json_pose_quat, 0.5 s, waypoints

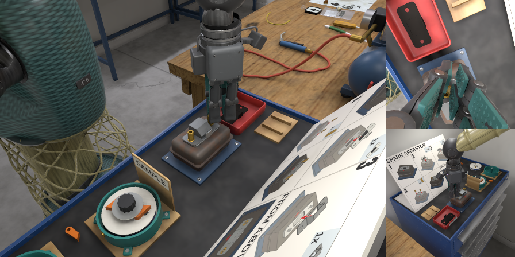R 721 -114 90, 1 1 -100, 61 -80 0, 9. Camera 894 -516 438, -38 64 -67, 88 47 -5
{"arm": {"position": [0.721, -0.114, 0.090], "rotation": [0.001, -0.948, -0.319, -0.007], "gripper": 0.009}}

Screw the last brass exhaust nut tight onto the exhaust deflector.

{"arm": {"position": [0.707, -0.106, 0.089], "rotation": [0.002, -0.776, -0.631, -0.005], "gripper": 0.024}}
